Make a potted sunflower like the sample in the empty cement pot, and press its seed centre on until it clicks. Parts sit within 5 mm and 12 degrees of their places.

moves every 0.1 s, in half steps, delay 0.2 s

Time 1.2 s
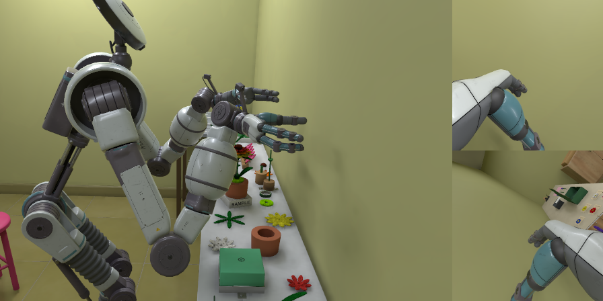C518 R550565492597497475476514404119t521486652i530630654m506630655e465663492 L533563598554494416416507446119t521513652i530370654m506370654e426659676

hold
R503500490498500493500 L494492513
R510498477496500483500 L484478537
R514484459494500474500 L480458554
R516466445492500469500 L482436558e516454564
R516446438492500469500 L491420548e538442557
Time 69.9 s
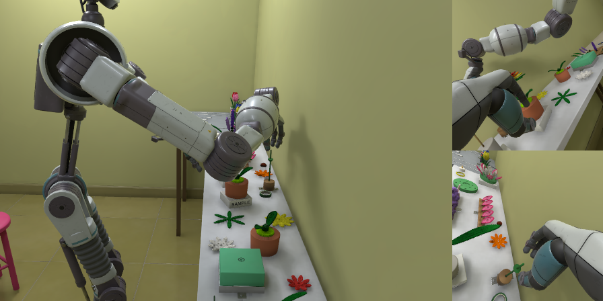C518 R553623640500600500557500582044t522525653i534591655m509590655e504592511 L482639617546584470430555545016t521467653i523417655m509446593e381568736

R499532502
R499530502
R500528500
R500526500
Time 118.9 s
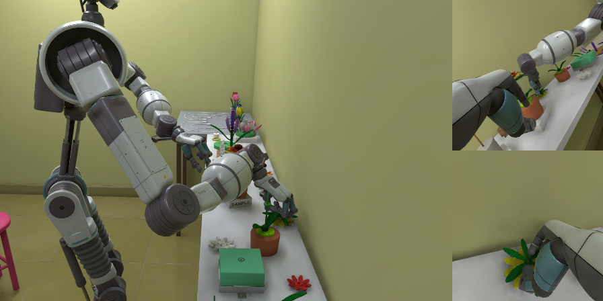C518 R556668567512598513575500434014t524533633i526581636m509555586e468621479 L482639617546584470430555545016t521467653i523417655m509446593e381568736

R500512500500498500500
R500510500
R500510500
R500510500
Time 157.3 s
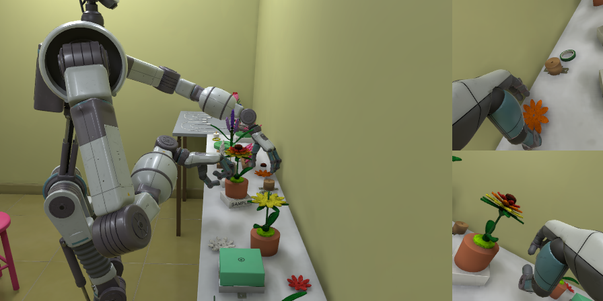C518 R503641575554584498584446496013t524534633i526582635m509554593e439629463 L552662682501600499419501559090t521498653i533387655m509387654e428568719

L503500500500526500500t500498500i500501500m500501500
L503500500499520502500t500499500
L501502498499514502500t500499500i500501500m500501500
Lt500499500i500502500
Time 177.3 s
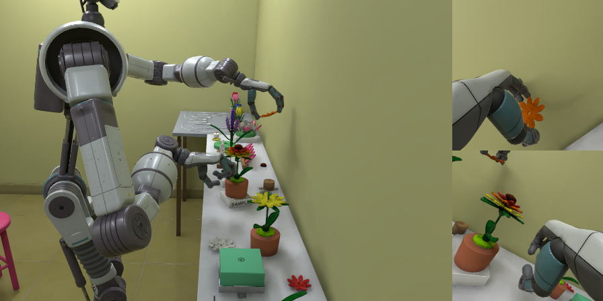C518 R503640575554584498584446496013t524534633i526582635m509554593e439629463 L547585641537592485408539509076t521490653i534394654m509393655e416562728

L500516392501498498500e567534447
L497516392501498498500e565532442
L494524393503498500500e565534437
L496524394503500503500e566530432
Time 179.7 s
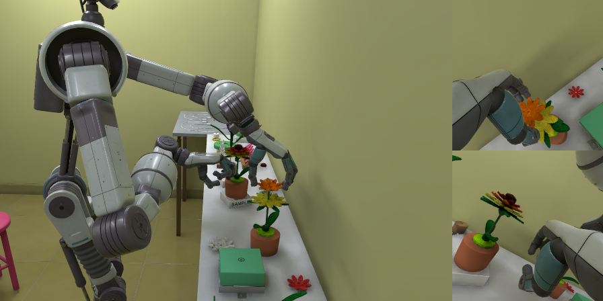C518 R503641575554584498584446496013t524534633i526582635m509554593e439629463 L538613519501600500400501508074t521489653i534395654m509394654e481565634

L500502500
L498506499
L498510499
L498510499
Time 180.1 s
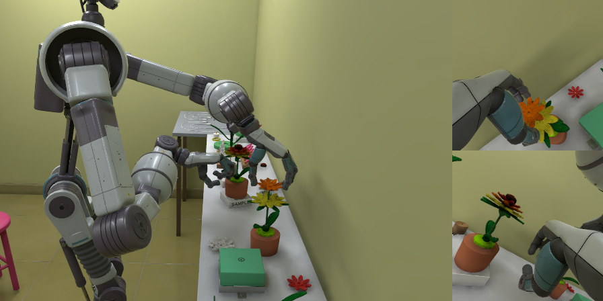C518 R503640575554584498584446496013t524534633i526582635m509554593e439629463 L538613519501600500400501508074t521489653i534395654m509394654e481565634

L500510497
L500510497
L498512499
L500512500
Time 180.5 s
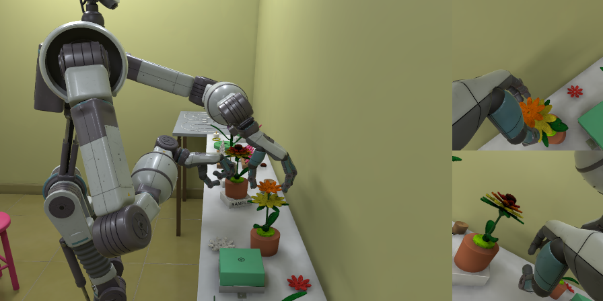C518 R503640575554584498584446496013t524534633i526582635m509554593e439629463 L537615518501600500400501508074t521489653i534395654m509394654e481567634

L500512500
L500510500
L499510502
L499512502
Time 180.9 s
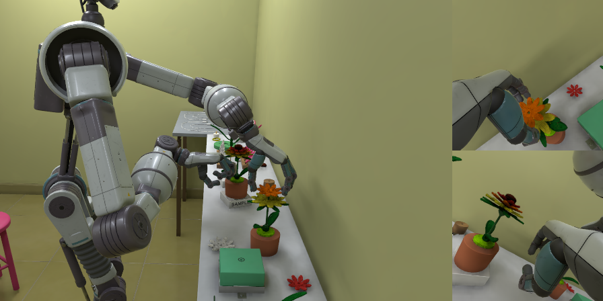C518 R503640575554584498584446496013t524534633i526582635m509554593e439629463 L537618518501600500400501508074t521489653i534395654m509394654e480568633

L500512500
L500510500
L500510500
hold
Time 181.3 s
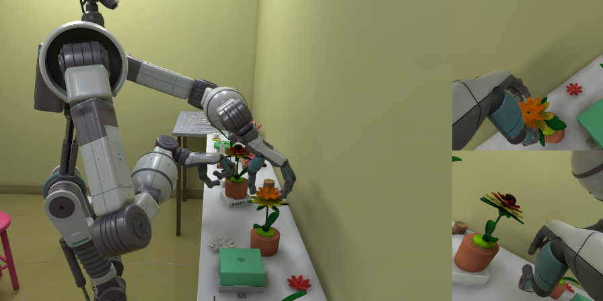C518 R503640575554584498584446496013t524534633i526582635m509554593e439629463 L537620518501600500400501508074t521489653i534395654m509394654e480570633

hold
hold
hold
Li500502500
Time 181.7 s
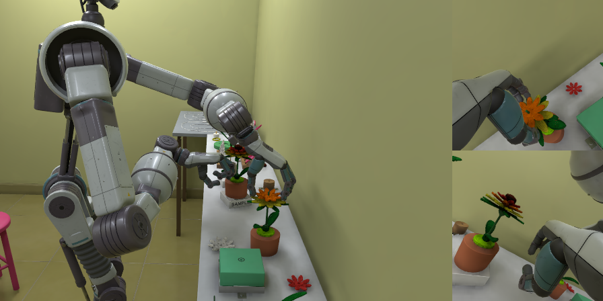C518 R503640575554584498584446496013t524534633i526582635m509554593e439629463 L537621518501600500400501508074t521489653i534395654m509394654e480570633

Lt500499500i500501500
Lt500501500i500499500m500499500
hold
Lt500501500i500498500m500498500
Lt500502500i500498500m500498500
Lt500504500i500496500m500497500
Lt500507500i500494500m500494500
Lt500507500i500494500m500493500
Lm500496500
hold
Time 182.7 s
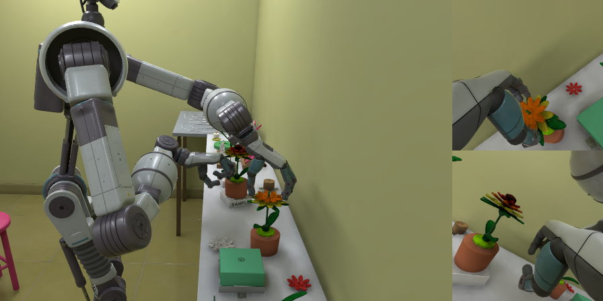C518 R503640575554584498584446496013t524534633i526582635m509554593e439629463 L537621518501600500400501508083t521494653i534390655m509390654e480570633

hold
hold
L500498500
hold
hold
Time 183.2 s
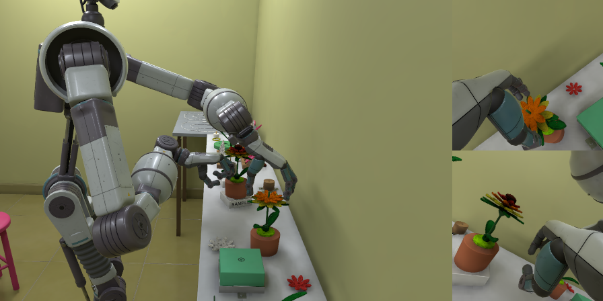C518 R503640575554584498584446496013t524534633i526582635m509554593e439629463 L537621518501600500400501508092t521498653i534386655m509386654e480570633

hold
Rt500500501i500502502m500500501
Rt500493510i500511512m499502514
Rt501478519i500529519m498518542
Rt501461518i505540515m499545556
Rt498464509i507530506m501571544
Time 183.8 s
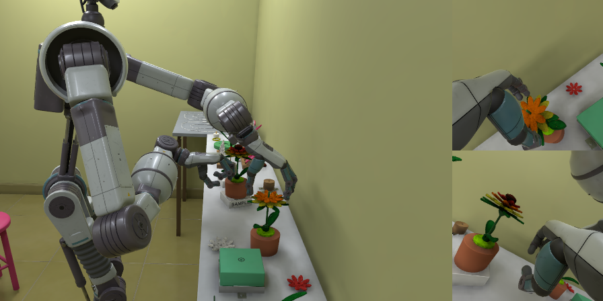C518 R503640575554584498584446496016t524532636i525586640m509554596e439629463 L537621518501600500400501508092t521498653i534386655m509386654e480570633

Rt497475501m502551521
Rt497490498i504506499m502530502
Rt498494499i502505499m501513500
hold
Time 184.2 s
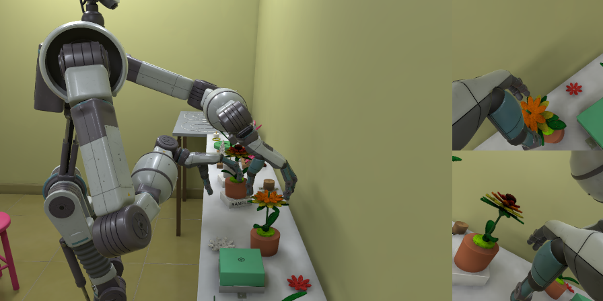C518 R503640575554584498584446496112t523490653i532625655m508620655e439629463 L537621518501600500400501508092t521498653i534386655m509386654e480570633

hold
Rm500502500
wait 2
Rt500503501i500494501m500497500 L500474500e507480501
Rt500507502i500490501m500493500 L499448504e510468506
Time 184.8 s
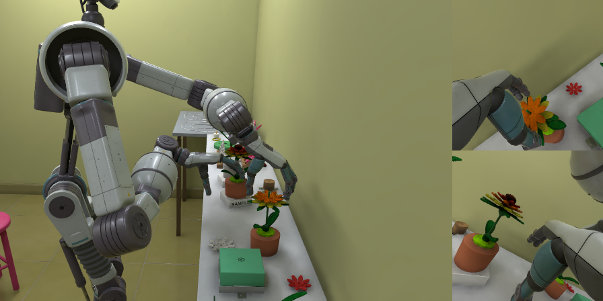C518 R503640575554584498584446496119t521486652i533630654m509630655e439629463 L537621518501600500400501508092t521498653i534386655m509386654e480570633

Rt500510502i500488501m500490500 L495434527500504497500e505466534
Rt500511501i500490500m500489500 L487442555498506493500e497476568
Rt500511500i500490500m500489500 L484448581497506492500e490480592
Rt500509499i500490500m500489500 L482454592497506495500e482484601
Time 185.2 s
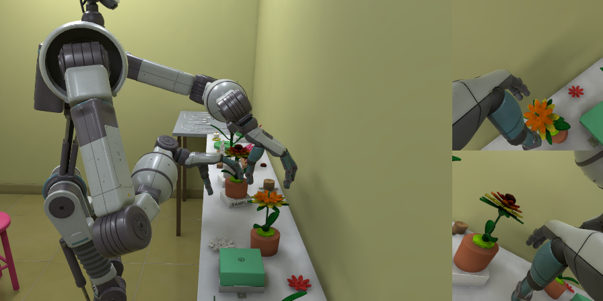C518 R503640575554584498584446496105t522494654i533618655m509622655e439629463 L536611522503600500401503510092t521498653i534386655m509386654e481565636

Rt500509500i501489500m500489500 L482456595497506495500e475484603
Rt500509500i501491500m500489500 L480458594498506493500e471484602
Rt500510500i500496500m500495500 L478462594498508493500e465484602
Ri500497500m500495500 L476462595498508493500e460484602
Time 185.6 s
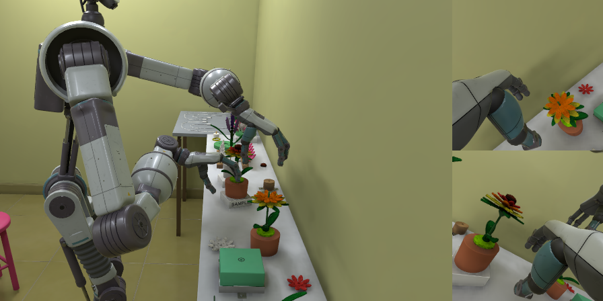C518 R503640575554584498584446496080t522506654i534605655m509608655e439629463 L533601541509600497401509514092t521498653i534386655m509386654e477561657

Rt500502500m500497500 L478462597498508493500e454484603
R504498498t500498500i500500499m500499500 L475466597498508493500e446486604
R527488484499494502500t500502500i500498500m500498500 L472468597497510492500e434490604
R554474467497488503500t500501500i500499500m500499500 L468468596496512489500e423490608
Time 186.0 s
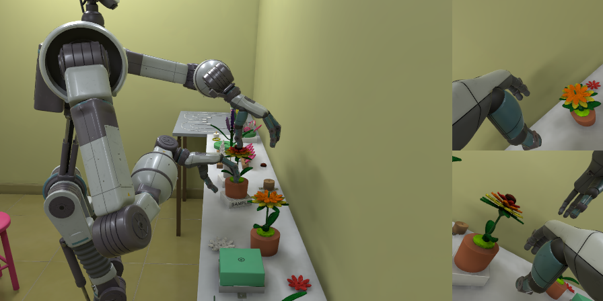C518 R503641575554584498584446496067t522514654i534601655m509602655e439629463 L528593561515599494403516520092t521498653i534386655m509386654e469558679

R570458452495482506500t500501500 L465478596495514485500e409496609
R575444446494480510500t500501500 L461484595493516484500e395504610
R571432442493476515500i500501500 L453492594493518481500e376510607
R563430438493476515500 L448502595493520478500e359514603
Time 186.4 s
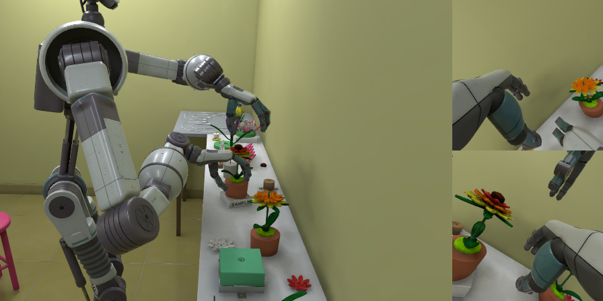C518 R515634567551586501586449506066t522514654i534600655m509601655e445619454 L522587581524596489408526528092t521498653i534386654m509386654e453556702

R557432430493476515500 L443514591491520477500e344516596
R551438425493476518500 L442522587493520478500
R548442420494476516500e497338411 L447524581493518481500
R544450414494478516500e482334419 L455524572493516484500
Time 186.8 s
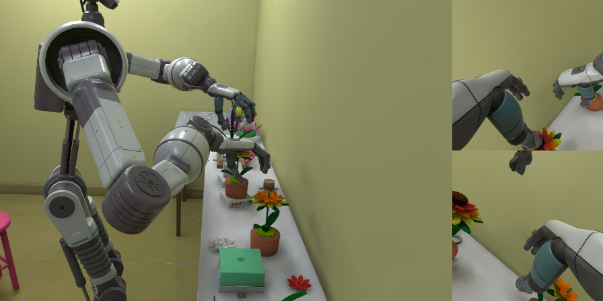C518 R528621554541591504588460524065t522515653i534601655m509601655e455592434 L511587600538590480418543539092t521498653i534386654m509386654e424559724

R540464410494478516500 L466520555493512489500
R538468409495480515500 L476512540497508492500
R535488404496480517500 L486512522498504496500
R535498398496480517500
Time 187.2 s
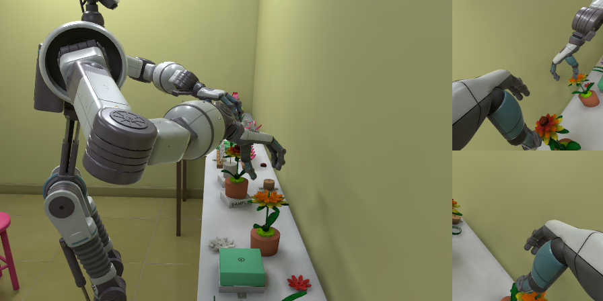C518 R536611536529595505587471540065t522515653i534601655m509601655e453556418 L503591614545584472428554545092t521498653i534386654m509386654e396559736

R536510394495480515500
R533526394495482512500
R531544400495484512500
R528554408495486512500
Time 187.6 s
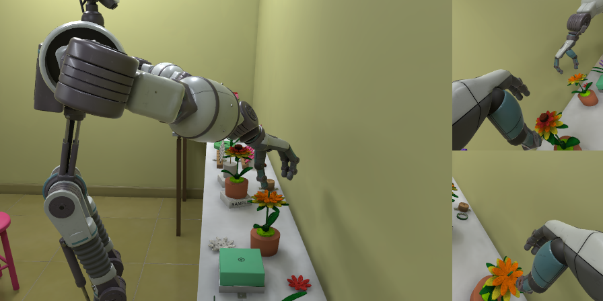C518 R543611514518598505582482554065t522515653i534601655m509601655e446525412 L501592616546584471430555545092t521498653i534386654m509386654e390559737

R528564418497486510500
R528572427498488509500e519514506
R527580434496490507500e513556498
R525588440496490507500e501592493
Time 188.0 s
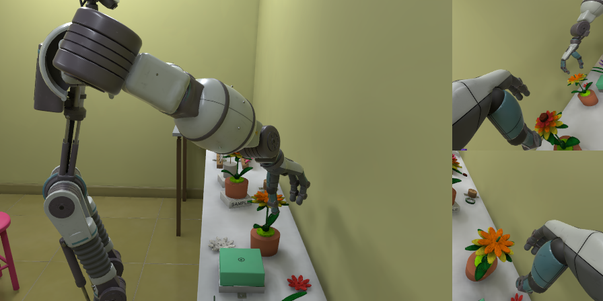C518 R548623495510599504577490563065t522515653i534601655m509601655e447514413 L501592616546584471430555545092t521498653i534386654m509386654e390559737

R524592447498490506500
R525596453498490506500
R524596460496492505500
R523592467496492505500
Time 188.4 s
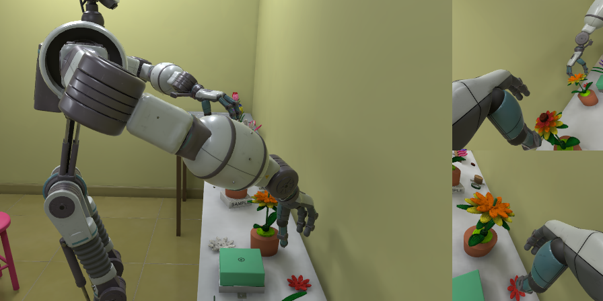C518 R553639484505600503573494568065t522515653i534601655m509601655e448532412 L502592616546584471429555545092t521498653i534386654m509386654e390559737

R520576477
R513558485497496500500
R509534489497498500500
hold
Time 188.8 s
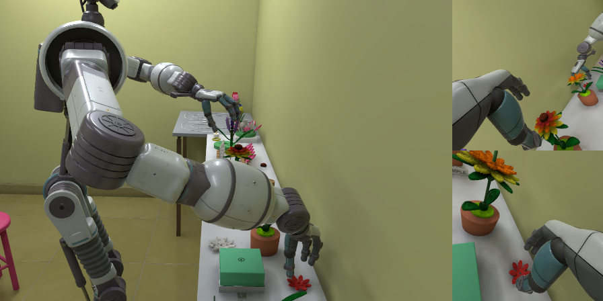C518 R557659477501600502569498572065t522515653i534601655m509601655e446558415 L502592616546584471429555545092t521498653i534386654m509386654e390559737

R500502500
hold
hold
R500502497
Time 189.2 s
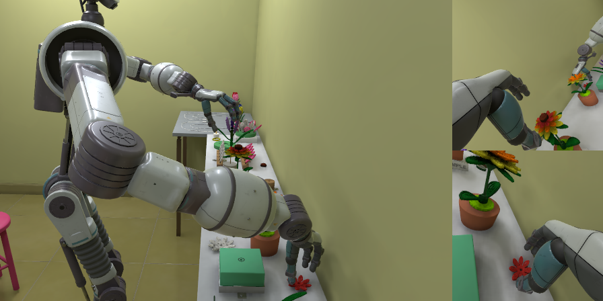C518 R558663476501600501569499573065t522515653i534601655m509601655e447563417 L502592616546584471430555545092t521498653i534386654m509386654e390559737

R500506497
R500510497
R500510497
R501510498
R501510498
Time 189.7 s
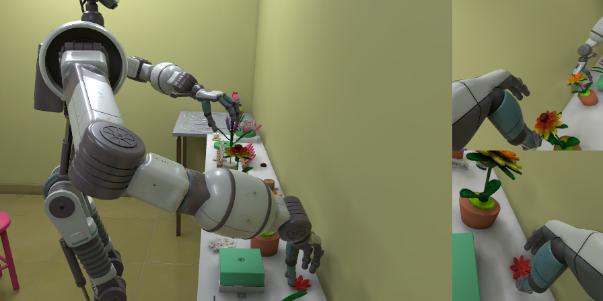C518 R558664475501600501569499573065t522515653i534601655m509601655e446564417 L502592616546584471429555545092t521498653i534386654m509386654e390559737

R501512498498498499500
R500510500
R500510500500500500500
R500508500
